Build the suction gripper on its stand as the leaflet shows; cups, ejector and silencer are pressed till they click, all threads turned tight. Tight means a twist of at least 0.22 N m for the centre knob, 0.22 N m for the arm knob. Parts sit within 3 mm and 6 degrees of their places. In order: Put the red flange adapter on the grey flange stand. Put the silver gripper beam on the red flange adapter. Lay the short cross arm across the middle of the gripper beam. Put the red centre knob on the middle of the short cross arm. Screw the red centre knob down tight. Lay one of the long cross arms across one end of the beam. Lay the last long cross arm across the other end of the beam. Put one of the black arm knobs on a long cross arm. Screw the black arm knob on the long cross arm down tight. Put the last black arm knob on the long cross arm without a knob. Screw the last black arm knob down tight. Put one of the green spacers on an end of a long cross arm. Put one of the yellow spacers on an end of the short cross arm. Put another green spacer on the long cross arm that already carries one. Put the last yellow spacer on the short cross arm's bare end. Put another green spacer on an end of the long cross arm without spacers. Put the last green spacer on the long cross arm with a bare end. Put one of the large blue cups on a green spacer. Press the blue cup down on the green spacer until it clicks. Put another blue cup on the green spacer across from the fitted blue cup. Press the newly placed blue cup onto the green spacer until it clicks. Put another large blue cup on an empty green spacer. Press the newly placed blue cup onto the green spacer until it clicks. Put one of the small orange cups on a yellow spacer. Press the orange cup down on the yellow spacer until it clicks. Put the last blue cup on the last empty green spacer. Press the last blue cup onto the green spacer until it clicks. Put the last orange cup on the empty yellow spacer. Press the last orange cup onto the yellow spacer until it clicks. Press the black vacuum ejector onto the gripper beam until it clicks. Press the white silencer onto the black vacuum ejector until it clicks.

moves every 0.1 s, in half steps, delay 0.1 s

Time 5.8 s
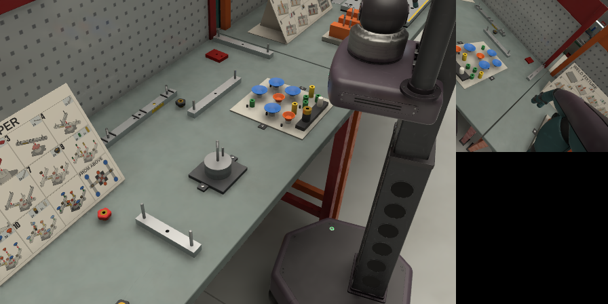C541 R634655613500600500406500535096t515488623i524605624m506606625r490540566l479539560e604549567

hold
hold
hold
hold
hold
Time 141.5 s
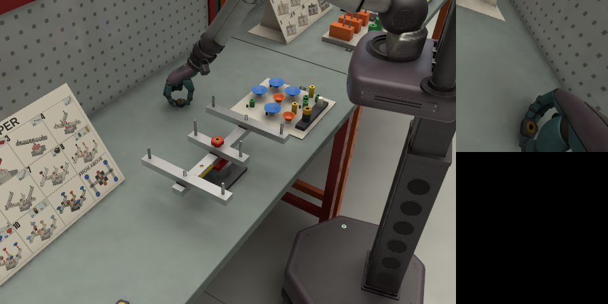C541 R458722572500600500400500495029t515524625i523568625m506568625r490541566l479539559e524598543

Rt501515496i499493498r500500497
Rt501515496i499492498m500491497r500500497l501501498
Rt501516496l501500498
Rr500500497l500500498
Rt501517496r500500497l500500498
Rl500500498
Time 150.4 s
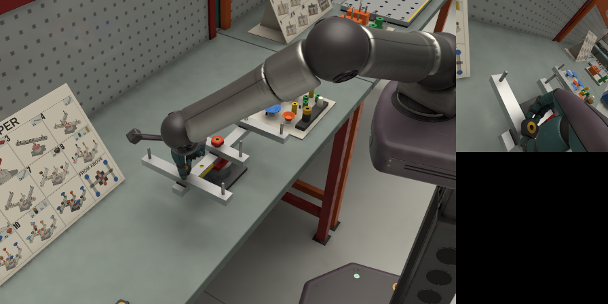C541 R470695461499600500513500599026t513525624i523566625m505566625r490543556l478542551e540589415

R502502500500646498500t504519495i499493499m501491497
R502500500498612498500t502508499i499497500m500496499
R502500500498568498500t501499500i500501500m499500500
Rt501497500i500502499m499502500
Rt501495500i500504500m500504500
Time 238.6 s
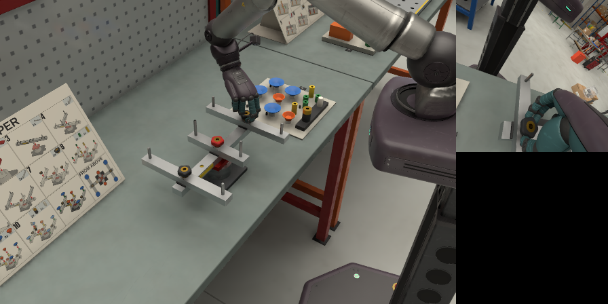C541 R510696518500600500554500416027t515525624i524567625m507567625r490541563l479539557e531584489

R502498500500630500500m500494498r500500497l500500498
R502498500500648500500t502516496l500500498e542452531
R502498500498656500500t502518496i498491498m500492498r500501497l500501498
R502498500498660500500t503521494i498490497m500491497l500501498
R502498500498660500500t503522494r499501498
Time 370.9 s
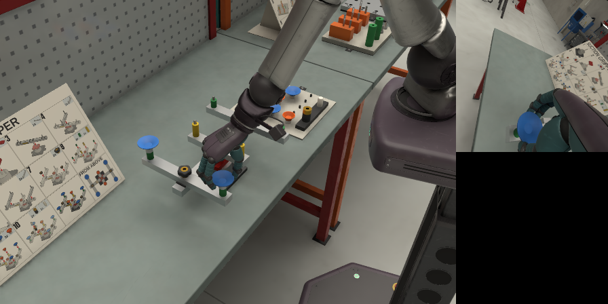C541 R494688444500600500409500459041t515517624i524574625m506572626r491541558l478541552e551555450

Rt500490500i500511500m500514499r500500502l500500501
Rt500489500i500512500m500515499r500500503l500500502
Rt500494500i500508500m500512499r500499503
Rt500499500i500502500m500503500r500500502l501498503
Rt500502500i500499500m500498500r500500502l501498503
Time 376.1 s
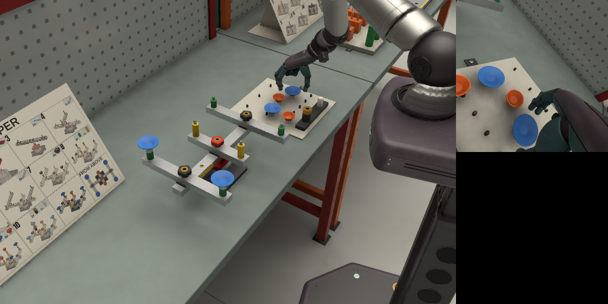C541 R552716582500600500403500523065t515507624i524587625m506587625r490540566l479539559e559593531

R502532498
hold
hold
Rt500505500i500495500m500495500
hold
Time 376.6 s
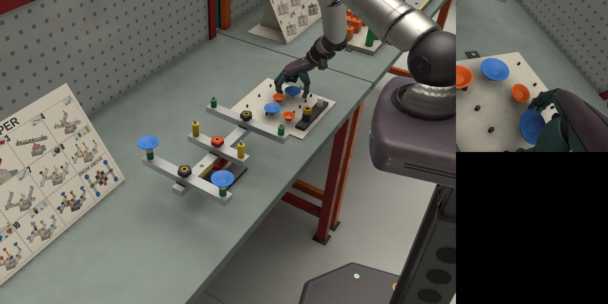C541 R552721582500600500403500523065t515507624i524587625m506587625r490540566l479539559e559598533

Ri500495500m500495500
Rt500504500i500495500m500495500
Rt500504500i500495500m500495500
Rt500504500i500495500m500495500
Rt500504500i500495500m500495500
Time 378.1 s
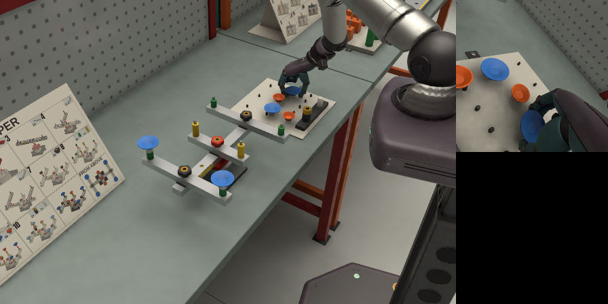C541 R552721582500600500403500523032t515520624i524569626m506563625r490540566l479539559e559598533

Rm500495500
Rm500498500
Rt501512498i499495499m500497498r500500499l500500499
Rt502522495i499490498m500493496r500500497l500500497
Rt502528492i498487496m499489494l501500497
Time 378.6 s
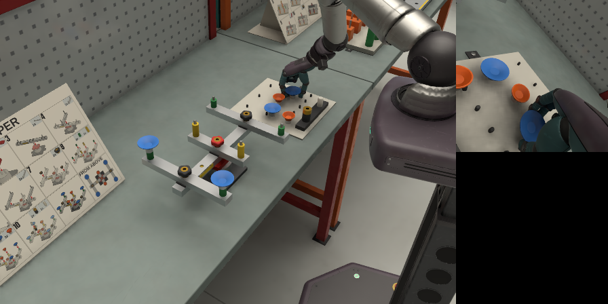C541 R552721582500600500403500523027t515521624i524568625m506560625r490540565l479539559e559598533

Rt501524493r500500497
Rt500514497i499491498m500491497r500500497l501501497
Ri499492499
Rr500500497
Ri499492498r500501497l500500498
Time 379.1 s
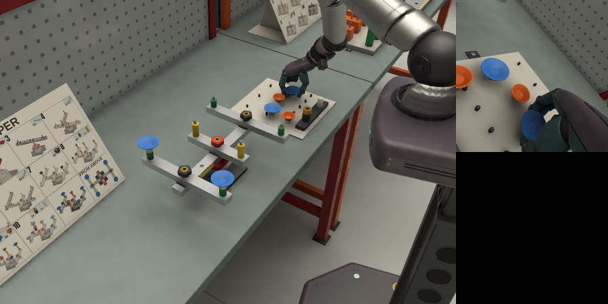C541 R552721582500600500403500523023t515525623i524566625m507559625r490540561l479540554e559598533

hold
hold
Rr500501498l500501498
hold
R500498496
Rr499501499l500501499
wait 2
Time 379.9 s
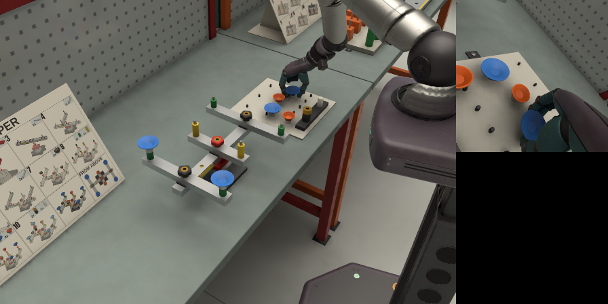C541 R552721582500600500403500523023t515524623i524566625m507559625r490542556l478541551e559598533

hold
R500470496
R496440494
R477416480500508502500
R455410464500516502500
R432414449500524502500
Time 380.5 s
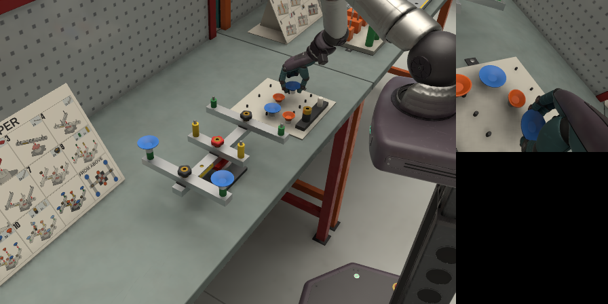C541 R552716581500600500403500523023t515524623i524566625m507559625r490542556l478542551e559592530

R417420437500528500500t501516497m499491496r500501500
R409426429500532500500t501519496i498491498m499490495
R404432424502534500500t502521495i498490498m499488495
R402436424502536502500t502523494i498490497
R400442422502536502500e473436390
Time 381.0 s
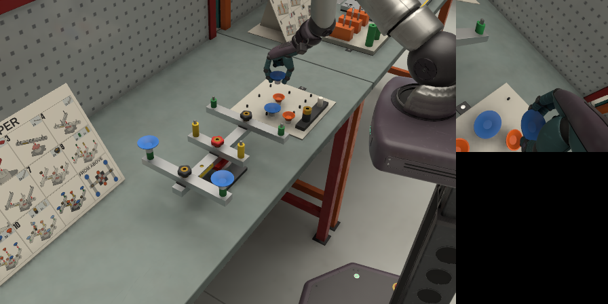C541 R537700571499600500408499539023t515524623i524566625m506559624r490543556l478542551e552575513

R398444422500536502500e475444390
R396448420500536500500e479452390
R396450420502536500500
R396454420502536500500
R394458419502538502500
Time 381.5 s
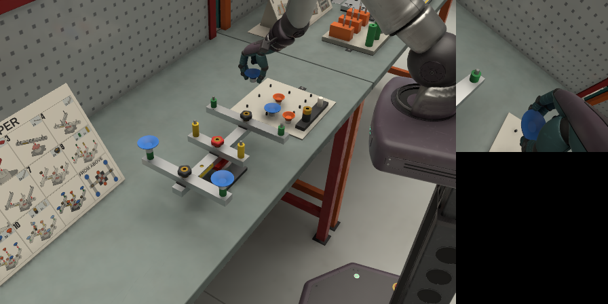C541 R515688555498600502422498562022t515525623i524565624m507559624r490543556l478542551e548564492

R392464419502538502500
R392476419502538500500
R400490422502536500500
R422512440502526500500t501518495i499492498m499490495
R449530460502518500500t500514497i499494499m499491496r500500499
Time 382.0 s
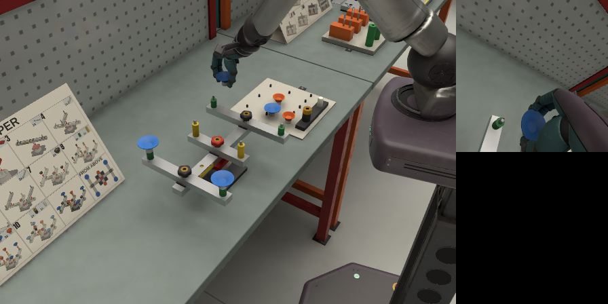C541 R494682540499600503440496580022t515525623i524565624m507559624r490543556l478542551e542562472

R475530480
R491520491m500492497
hold
R502502500500500502500
hold
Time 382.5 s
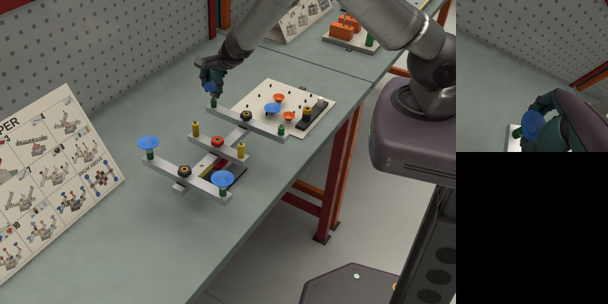C541 R487686535499600504447496585023t515524623i524566625m506559624r490543556l478542550e537569463

hold
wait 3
R504498502
R504500504
hold
R504500502
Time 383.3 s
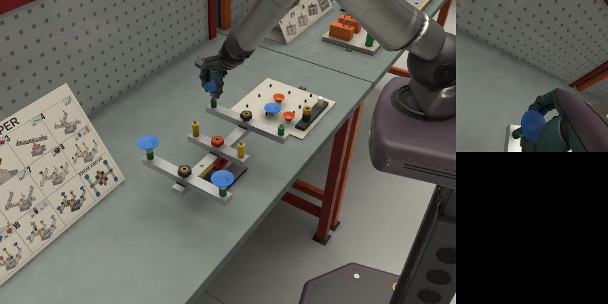C541 R487687535498600504447496585023t515524623i524566625m507559624r490543556l478542550e536569463

hold
hold
R504502500494500498500
R502502502490502495500
R502504502
R502508502
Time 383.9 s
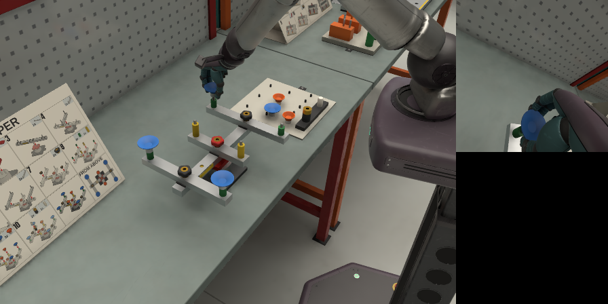C541 R487687535499600502447498585023t515524623i524566625m507559624r490543556l478542550e537568467

R502512500498500500500
R502514500
hold
hold
hold
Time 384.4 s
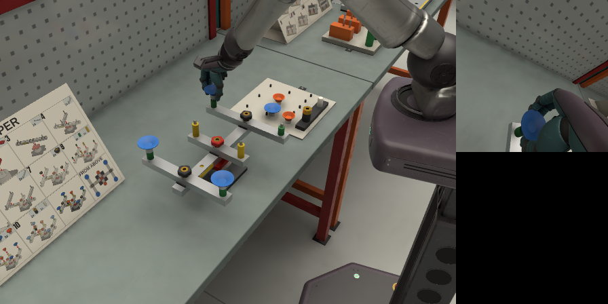C541 R487689535500600500447500585023t515524623i524566625m507559624r490543556l478542550e537568470

hold
R504504500
R504508500t501511498i500495499m499493497
Rt500504500i500498500m500498499
Rt500499500i500501500m500501500
Rt500497500i499503500m500503500
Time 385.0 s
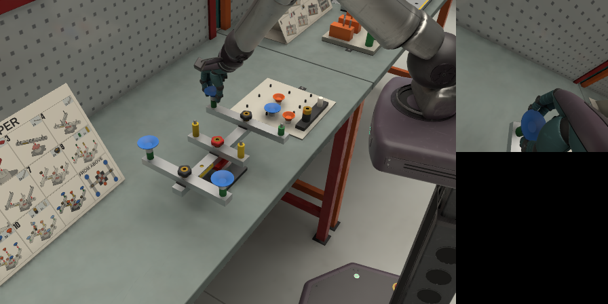C541 R487691535500600500447500585024t515524623i524566625m506559624r490543556l478542550e536569469

Rt500496500i499505500m500505500
Rt500483500i500518500m500527500r500498504l501498502
Rt500482500i500518500m500525500l500498505
Rt500489500i500512500m500518500r500498507l500499504
Rt500499500l500499506
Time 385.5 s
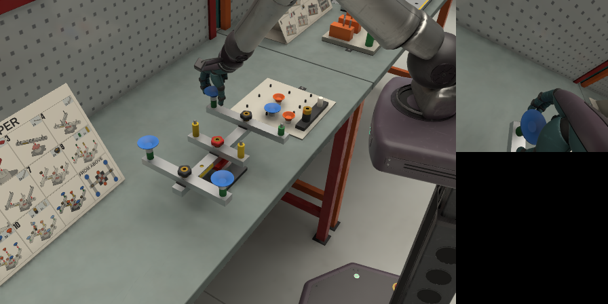C541 R487691535500600500447500585063t515506624i524585625m507584625r490541559l478540554e536570469

Rr500500504
Rr500500502l501499504
Rr500500502
Rr500500502
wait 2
R502480500
R502460500
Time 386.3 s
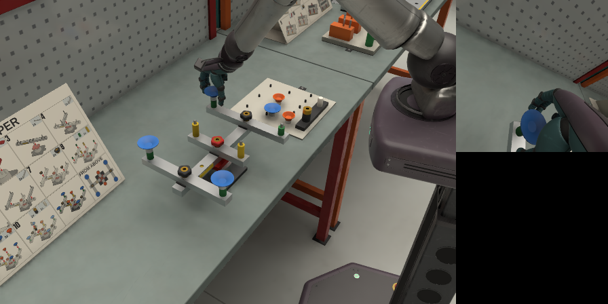C541 R487691535500600500447500585063t515507624i524586625m507586625r490541566l479539559e536570469

R500448502
R497448510
R483464535
R468482556
R470502554
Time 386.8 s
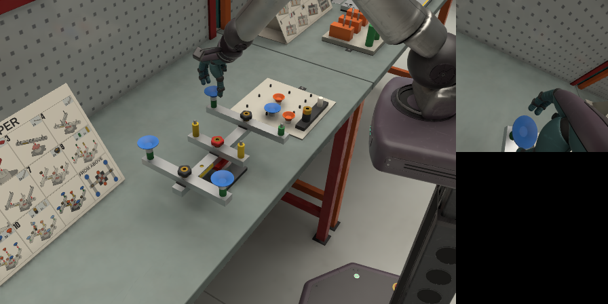C541 R486683536500600500447500585063t515507624i524586625m507586625r490541566l479539560e541564472

R481516537
R493518515500500502500
R498518506
R500520504
R500524504
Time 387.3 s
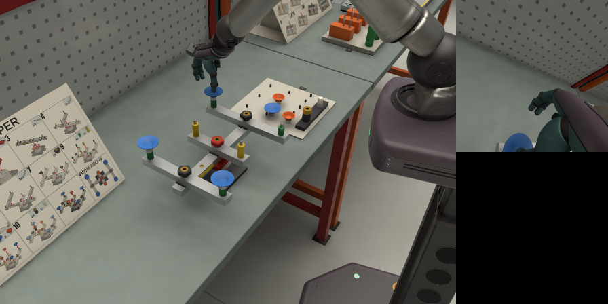C541 R482685543500600500447500585063t515507624i524586625m507586625r490541566l479539560e540567479

R500522500
R500522498t501502501
R504520496
R508518497
R512518499t502504501
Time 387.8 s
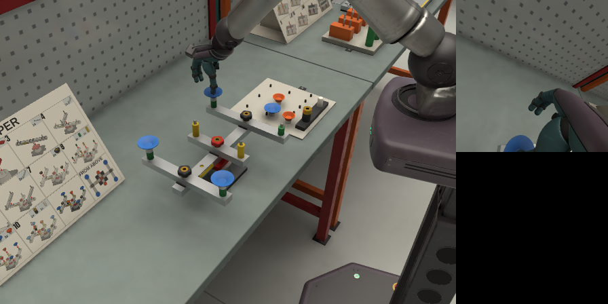C541 R481687544500600499447501585066t514505624i524586625m507586625r490541566l479539560e539568481

R510514501
R508498501
R506482496t501503501
R511472485
R518468471
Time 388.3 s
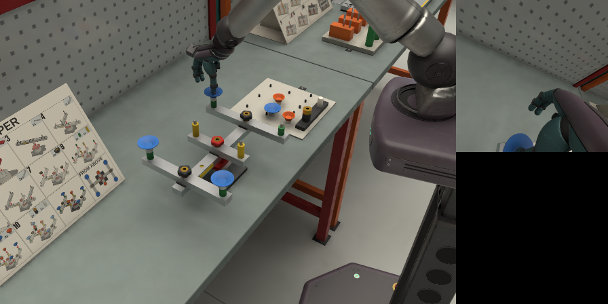C541 R482686544500600498447502585063t516508625i524586625m507586625r490541566l479539560e540567481

R530478456t500499499
R534498451t499502499i500494500m500495500
R527522460
R518536477t499505500m500495500
R509534491t500505500i500495500m500495500
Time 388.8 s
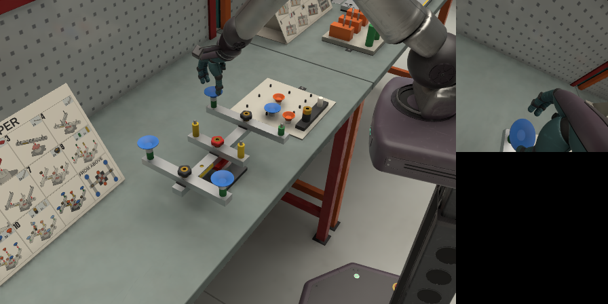C541 R486684536500600500447500585056t515511624i524581625m507583625r490541566l479539560e541564472

Rt500505500i500495500m500495500
Rt500504500m500495500
Rt500504500i500496500m500495500
Rt500499500i500496500m500495500
Ri500501500m500495500
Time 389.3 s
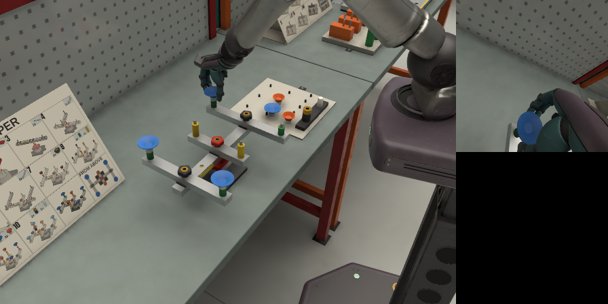C541 R487688535500600500447500585045t515516624i524576625m506575625r490541566l479539560e538567469

Rm500495500
Rt500504500i500499500m500499500
Rt500510499i500495500m500498499r500500498l500501498
Rt501515498i499492499m500496498r500500497l501500497
R502494500t501514498m499494498l501500497
R502492500t501514498i499492499m499492498r500500497l501501497
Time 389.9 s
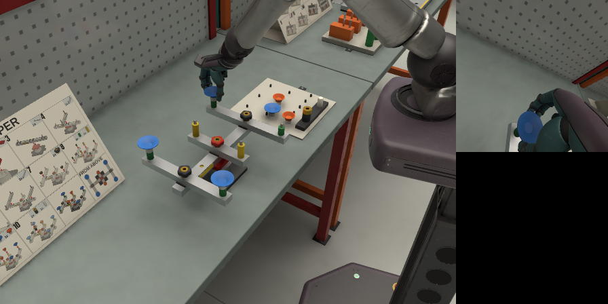C541 R487688535500600500447500585041t515517624i524575625m507572625r490541565l479539558e538567469

R502490502r500500497l501500497
Rm500493498l500500498
Rr500500497l500500498
Rl500500498
hold
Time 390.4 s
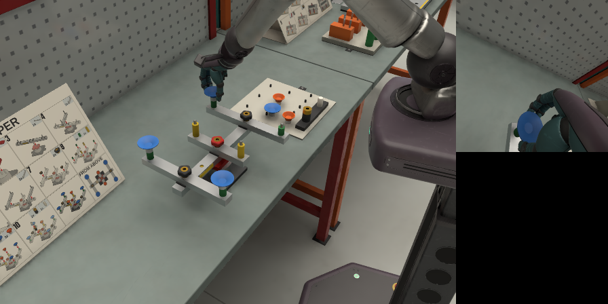C541 R487688535500600500447500585039t515518624i524574625m506571625r490540560l479539554e538567469

Rr500501498l500501498
Rt500511498i499494499m500495499l500501499
Rt500504500i500498500m500498500r499500500l500500501
Rt500499500i500501500m500501500r500499501l500499501
Rt500497500i500503500m500503500
Rt500496500i500505500m500505500
Rt500489500i500512500m500515499r500500502l500500503
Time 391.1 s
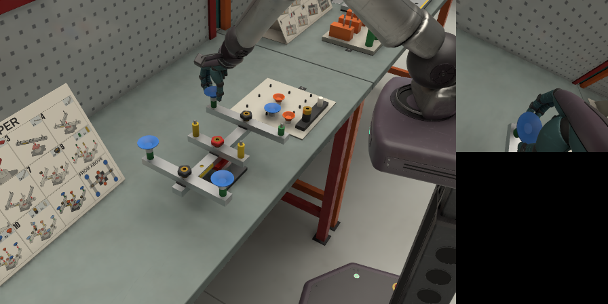C541 R487688535500600500447500585044t515515625i524575626m506573626r490540558l478539553e538567469

Rt500489499i500512499m500516498r500501504
Rt500495500i500506500m500511499r500501504l501499503
Rt500501500m500501500r500500504l501499503
Rr500499503
Ri500499500r500500502
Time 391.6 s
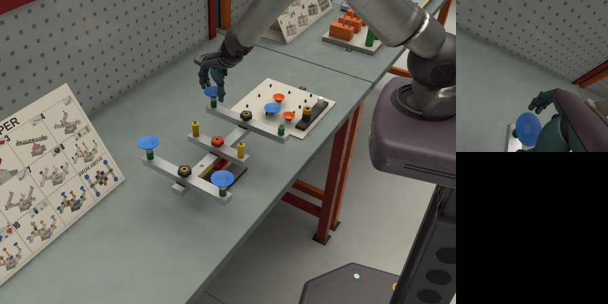C541 R487687535500600500447500585067t515506624i524587626m506589625r490541563l479538557e538567470

Rr500500502l500500501
hold
Rl500501501
hold
Rl500501501
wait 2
R504470500
R510444505
R532440521500498500500
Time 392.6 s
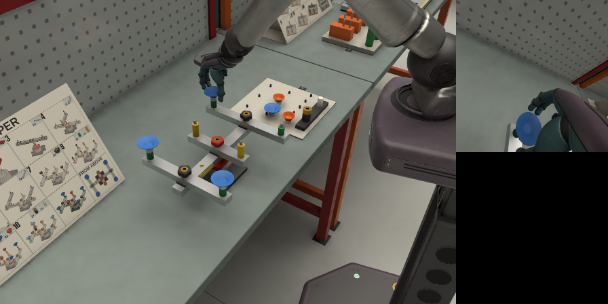C541 R487687535500600500447500585063t515508625i524586626m506586625r490540566l479539560e539566470

R559458541500496500500t500504500i500496500m500495500
R586490559500494500500
R601516572500492500500t500504500i500495500m500495500
R610536577500492500500i500499500m500499500e511508569
R612548579500492500500t500507500i500497500m500497500r500500499l500500499e500522572
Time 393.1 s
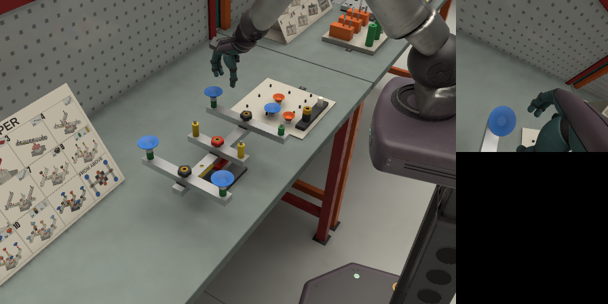C541 R498680543500600500445500584055t515511625i524582626m506582625r490540566l479539560e547559477

R612558577500492500500t500502500i500499500m500499500r499500500l501500500e492536574
R610562577500492500500t500507499i500495499m500496499r500500499l500500499e488546577
R610568575498492500500t500498500i500501500m500501500r500500501l500500501e486556581
R607572573500492500500i500501500e487564587
R605578570500492502500e487574591
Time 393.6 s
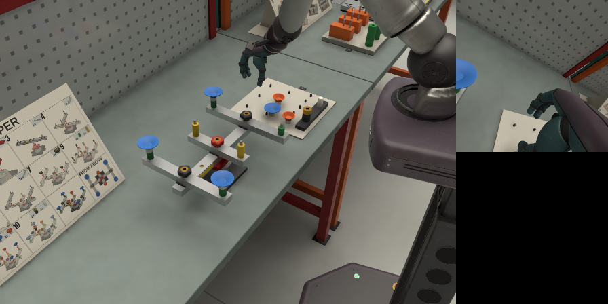C541 R519691558500600500440500580046t515517624i524578625m506578625r490540565l479539559e546565492

R597584566500492502500e491582592
R586588557
R567586545500496500500
R544562528
R523536514
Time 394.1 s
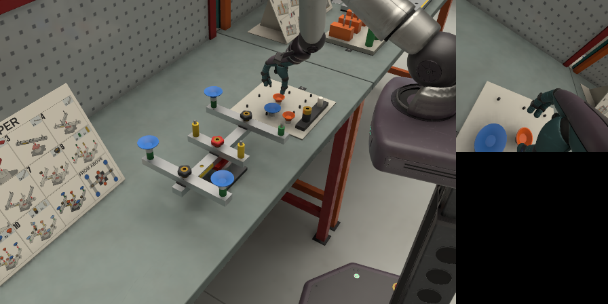C541 R537708571500600500437500577052t515514625i524580625m506581625r490540566l479539560e544581509

hold
hold
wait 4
R500498498
hold
hold
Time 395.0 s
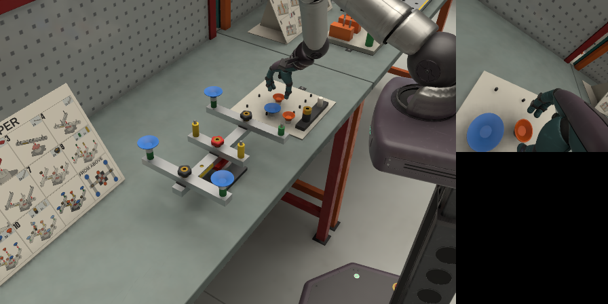C541 R540712573500600500436500577052t515514625i524580625m506581625r490540566l479539560e544585512

R500516498
R502536498
R502548496
R502548498
R502534498
hold
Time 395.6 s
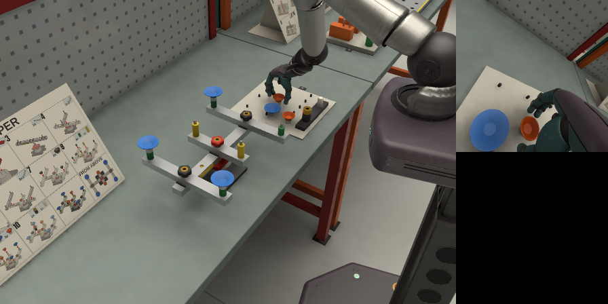C541 R540719572500600500436500577052t515514625i524580625m506581625r490540566l479539560e542591513

hold
Rt500505500i500495500m500495500
hold
Rt500505500i500495500m500495500
Rt500505500i500495500m500495500
